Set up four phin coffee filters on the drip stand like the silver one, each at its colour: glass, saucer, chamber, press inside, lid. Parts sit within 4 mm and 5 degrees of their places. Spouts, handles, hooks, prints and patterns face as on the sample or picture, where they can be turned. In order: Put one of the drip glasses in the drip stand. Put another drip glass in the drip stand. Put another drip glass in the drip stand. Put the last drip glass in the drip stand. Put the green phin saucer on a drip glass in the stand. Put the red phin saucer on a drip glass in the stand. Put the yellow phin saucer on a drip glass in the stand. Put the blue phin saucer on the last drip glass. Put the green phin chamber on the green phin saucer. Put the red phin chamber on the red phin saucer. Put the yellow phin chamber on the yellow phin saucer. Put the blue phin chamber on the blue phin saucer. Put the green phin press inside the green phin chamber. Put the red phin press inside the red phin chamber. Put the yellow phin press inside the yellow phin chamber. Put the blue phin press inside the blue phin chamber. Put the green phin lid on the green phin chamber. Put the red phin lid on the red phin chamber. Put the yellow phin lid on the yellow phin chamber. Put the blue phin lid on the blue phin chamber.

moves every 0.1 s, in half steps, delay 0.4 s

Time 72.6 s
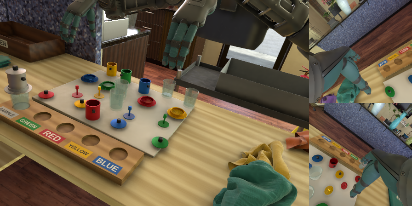C529 R448553447500600499455499411096t515488623i521606624m504606625r487607622e459541553 L524535375500600500544500590096t515512623i521394624m504394625r487393622e621521394

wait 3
R500502500e503496501 L500502500e502496499
Re505494503 Le504492501
Re508492504 Le504492501
Re508490504 Le504490501
Re508488506 Le504488501
Re508486506 Le504486501
Re511482507 Le506484500
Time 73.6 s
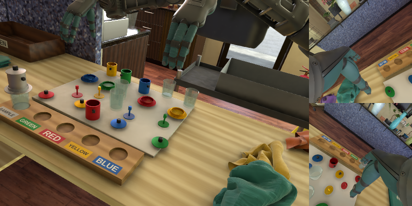C529 R448554447500600499455499411096t515488623i521606624m504606625r487607622e460540553 L524536375500600500544500590096t515512623i521394624m504394625r487393622e621519394

Re511480507 Le507482502
Re511478509 Le507482502
Re513478508 Le507482502
Re513476508 Le507478502
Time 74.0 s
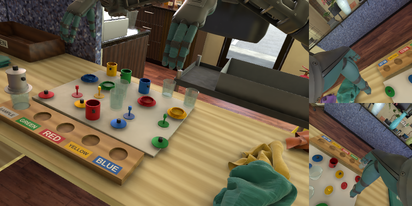C529 R448554447500600499455499411096t515488623i521606624m504606625r487607622e462537555 L524536375500600500544500590096t515512623i521394624m504394625r487393622e622516394

Re513474508 Le507478502
Re513472506 Le508478504
Re513472506 L501502502e508476504
Re513472506 Le508476504
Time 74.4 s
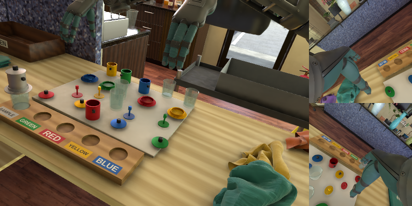C529 R448554447500600499455499411096t515488623i521606624m504606625r487607622e465532556 L524536375500600500544500590096t515512623i521394624m504394625r487393622e624512394

Re513472506 Le506476504
Re513470506 Le504476505
R502500499e512470504 Le504474505
Re512470504 L500500500e504474505
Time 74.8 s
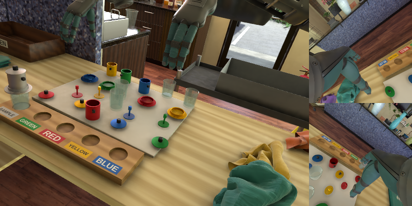C529 R448554447500600499455499411096t515488623i521606624m504606625r487607622e467525558 L524536375500600500544500590096t515512623i521394624m504394625r487393622e625507395

Re512470504 Le504476505
Re509472503 Le504478505
Re509476503 Le503480503
Re509480501 Le503480503
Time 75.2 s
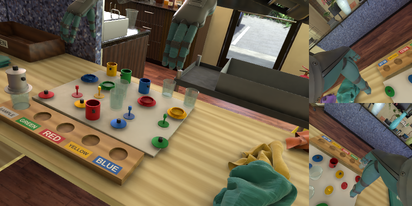C529 R448554447500600499455500411096t515488623i521606624m504606625r487607622e470519558 L524536375500600500544500590096t515512623i521394624m504394625r487393622e626501396

R501498502e507482502 Le501484504
Re507484502 L500498500e501486504
Re504486501 Le501488504
Re504488499 Le501488502
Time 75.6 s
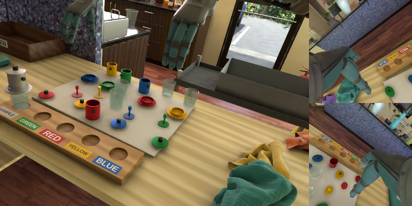C529 R448554447500600499455499411096t515488623i521606624m504606625r487607622e472513559 L524536375500600500544500590096t515512623i521394624m504394625r487393622e627496397

hold
hold
hold
hold
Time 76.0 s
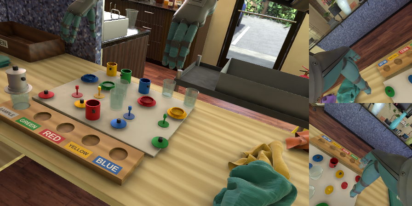C529 R448554447500600499455500411096t515488623i521606624m504606625r487607622e473510559 L524536375500600500544500590096t515512623i521394624m504394625r487393622e627494398

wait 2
Ri501500500r500492501
Ri502500500m501500500r500462496
Rm502500500r502437471
Ri502500500m502500500r502447450
Rr503473454
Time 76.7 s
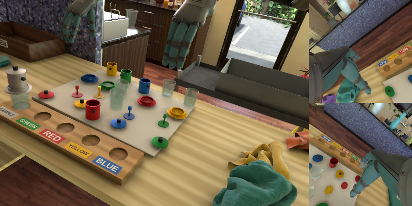C529 R448554447500600499455500411096t515488623i521606624m504606625r487606622e473510559 L524536375500600500544500590096t515512623i521394624m504394625r487393622e627494398

Rr501496473
hold
Rr500501496
R507500496t500511501i500485501m500488500 L506500498
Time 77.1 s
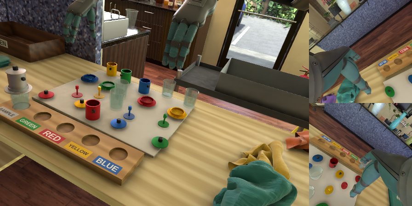C529 R448554447500600499455499411096t515488623i524605624m506606625r489541583e473510559 L524536375500600500544500590096t515512623i521394624m504394625r487393622e627494398

R518500492t500512501r500500499 L515500493
R537512486500502500500t500514501i500488500m500488500 L529500486
R556532479500504500500t500505500m500495500 L545500477
R570548475500504500500t500505500m500495500 L563500469
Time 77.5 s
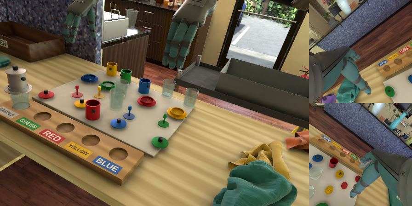C529 R449554447500600499455499411096t515488623i524605625m506606625r490540567e473510559 L524536375500600500544500590096t515512623i521394624m504394625r487393622e627494398

R571554473500506500500i500498500m500499500 L579498459e576490494
R569558473500506500500t500508500i500496500m500497500r500500498 L589498456e585484495
R567562474500506500500t500503500i500498500r500500499 L592500453e589486500
R566564476500506500500t500499500i500501500r500500501 L593502455e586490505
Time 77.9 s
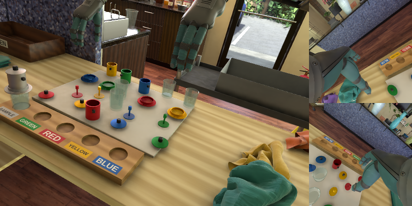C529 R458558443500600499453499412074t515502624i524589625m506592625r490540566e477517555 L531536371500600500544500590096t515512623i521394624m504394625r487393622e637494397

R561564476500506500500r500500501 L591500456e581486509
R554562478500504500500 L581500459
R541560484 L568500465
R525546492500502500500 L551500475
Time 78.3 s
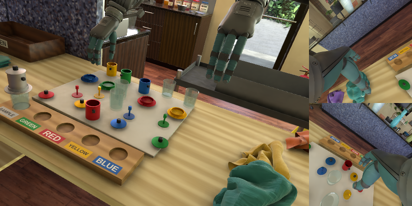C529 R473571438500600500449500414065t515508624i524587625m506589625r490540565e487527550 L550536361500600500544500590096t515512623i521394624m504394625r487393622e655491397

R510528497 L535500484
R502512499 L520498489
R498504501
hold
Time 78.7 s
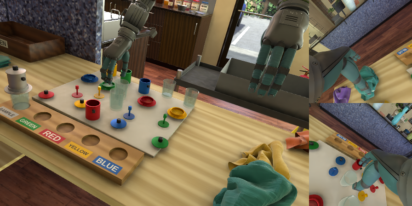C529 R483584434500600500447500415068t515505624i524588625m506589625r490540566e495532546 L567536353500600500544500590096t515512623i521394624m504394625r487393622e668488399

hold
hold
hold
R501508502
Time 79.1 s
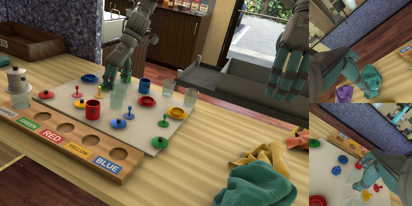C529 R484587433500600500447500415069t515505624i524588625m506589625r490540566e496533546 L571535352500600500544500590096t515512623i521394624m504394625r487393622e670488400

R501520504
R501532504
R501538502
R500536500
R500532500
R500522500
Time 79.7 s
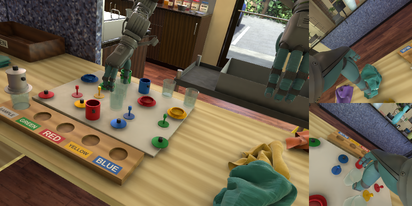C529 R484590434500600500447500415069t515505624i524588625m506589625r490540566e497533546 L571535351500600500544500590096t515512623i521394624m504394625r487393622e670488400

R500514500
hold
hold
hold
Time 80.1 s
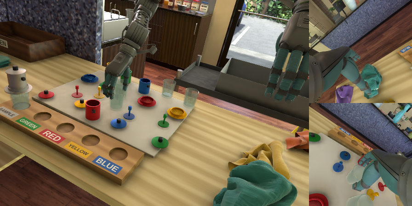C529 R484597434500600500447500416069t515505624i524588625m506589625r490540566e499534545 L571535351500600500544500590096t515512623i521394624m504394625r487393622e670488400

Rt500505500i500495500m500495500
hold
Rt500505500i500495500m500495500
Rt500504500i500495500m500495500
Rt500504500i500495500m500495500
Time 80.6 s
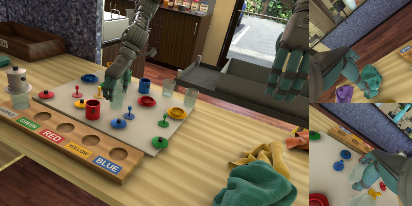C529 R484598434500600500447500415068t515505624i524588625m506589625r490540566e499534545 L571535351500600500544500590096t515512623i521394624m504394625r487393622e670488400

Rt500504500i500495500m500495500
Rt500504500i500495500m500495500
Rt500499500i500499500m500499500
Rt500505500i500498500m500498499r500500499
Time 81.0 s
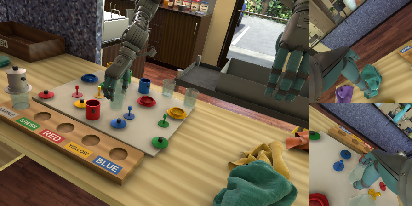C529 R484598434500600500447500415055t515511624i524581625m506582625r490540566e499534545 L571535351500600500544500590096t515512623i521394624m504394625r487393622e670488400

Rt501512499i499496500m500496499r500500497
Rt501516498i499494499m500494498
Rt501514498r500500497
R500490500t501515498i499491499m500491498r500500497
R500472500
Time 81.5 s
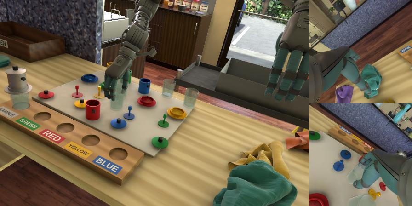C529 R484598434500600500447500415050t515513625i524578625m506579625r490540565e499534545 L571535351500600500544500590096t515512623i521394624m504394625r487393622e670488400

R492448496r500500497
R482426489500502500500t500515498
R460424475500506500500i499492499m500492499r500501497
R436444460500508500500
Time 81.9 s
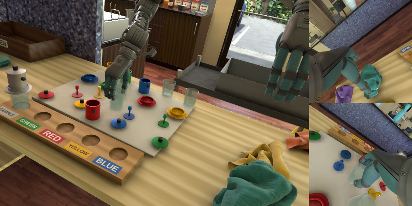C529 R484597434500600500447500415048t515515624i524578625m506578625r490540561e499534545 L571535351500600500544500590096t515512623i521394624m504394625r487393622e670488400

R418466449500508500500
R410482445500508500500r500501498e464490436
R408492444501510502500
R408500444501510502500
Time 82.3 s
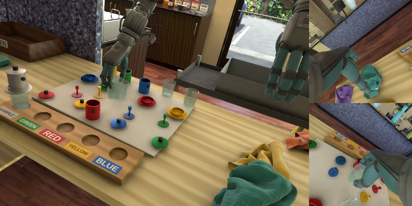C529 R478583430500600499444500417048t515514624i524577626m506578625r490541558e493533541 L571535352500600500544500590096t515512623i521394624m504394625r487393622e670488400

R410506443500510500500
R410512445500510500500
R410518445499508503500
R413526446499508503500
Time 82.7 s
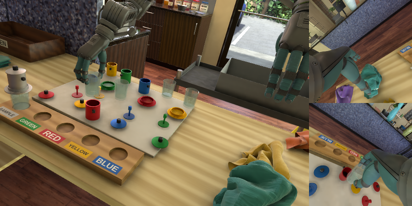C529 R459580419500600500439500421048t515514624i524577626m506578626r490542556e487531526 L571535352500600500544500590096t515512623i521394624m504394625r487393622e670488400

R424536453500508500500
R442544464500506500500
R464540480499504503500
R485528492
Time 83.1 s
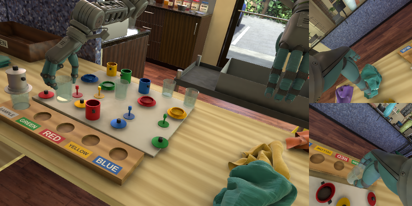C529 R439583407500600500434500425048t515514624i524577626m506578626r490542556e484526508 L571535352500600500544500590096t515512623i521394624m504394625r487393622e670488400

R497516499
hold
hold
hold
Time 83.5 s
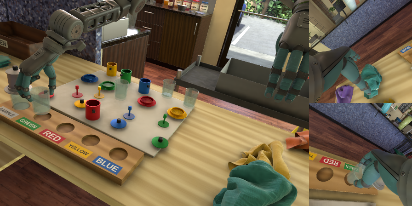C529 R428591400500600500431500428048t515514624i524577626m506578626r490542556e485521496 L571535351500600500544500590096t515512623i521394624m504394625r487393622e670488400

hold
hold
R503504501
R505510503
R507512502
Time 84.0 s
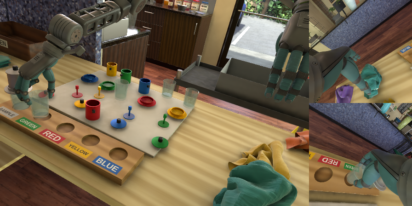C529 R428593400500600500431500428048t515514624i524577626m506578626r490542556e485522496 L571535352500600500544500590096t515512623i521394624m504394625r487393622e670488400

R504512501
R502512499
R500510500
R500506500
R500504500
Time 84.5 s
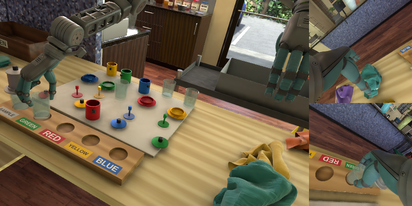C529 R429595400500600500431500428048t515514624i524577626m506578626r490542556e486522496 L571535352500600500544500590096t515512623i521394624m504394625r487393622e670488400

hold
hold
R498500501t500511498i500494499m500494498r500501500
Rt500504500i500498500m500498500
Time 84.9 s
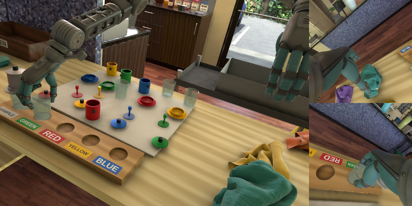C529 R430597400500600500431500428048t515514624i524577626m506578626r490542556e486522495 L571535352500600500544500590096t515512623i521394624m504394625r487393622e670488400

Rt500499500i500501500m500501500r500499500
Rt500497500i500504500m500504500r500499500
Rt500496500i500506500m500505500
Rt500490500i500511500m500510500r500499504
Rt500493500i500508500r500499506
Rt500496500m500505500r500500507
